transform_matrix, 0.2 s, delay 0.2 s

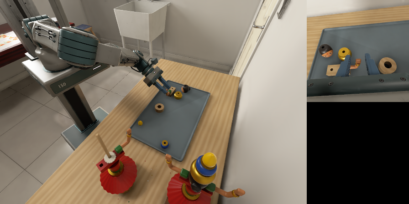R 533 294 85, 79 15 -59, 19 -98 -1, 33. Base. Camera 870 -194 596, -46 52 -72, 76 64 -2
matrix: 0.585 0.188 0.789 0.533 0.107 -0.982 0.154 0.294 0.804 -0.006 -0.594 0.085; gripper: 0.033
base: 0.000 0.000 0.000

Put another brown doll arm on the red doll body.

matrix: 0.584 0.189 0.789 0.535 0.107 -0.982 0.156 0.294 0.805 -0.006 -0.594 0.083; gripper: 0.000
